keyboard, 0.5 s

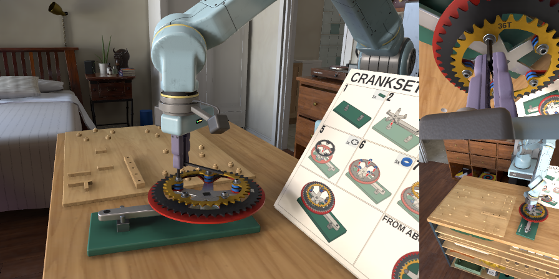R -49 213 581, -1 100 1, 54 -1 84, 4. Base. Camera 1156, 0 29 96, 100 -1 0

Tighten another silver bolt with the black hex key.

> a6 s1 e52 x4
